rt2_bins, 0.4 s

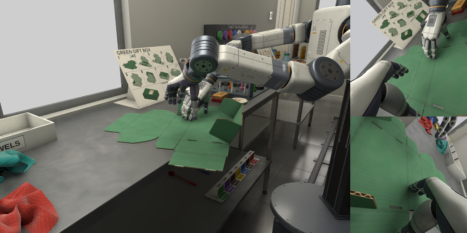R 628 141 14, 13 -7 -99, 59 81 2, 96, tips 15 -13 123, 21 106 124, 4 107 125, -13 106 122, -28 102 104. L 669 369 114, 7 -15 -99, -49 86 -16, 96, tips 15 12 123, 21 -105 124, 4 -107 125, -12 -107 122, -28 -105 102. Base. Camera 637 1125 348, 8 -94 -33, -100 -8 -2

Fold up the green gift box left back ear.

0 128 128 128 128 128 128 0 128 128 128 128 128 128 128 128 128 128 128 128 128 128 128 146 141 125 131 128 140 0 128 128 128 128 128 128 128 128 128 128 128 128 128 128 128 128 128 128
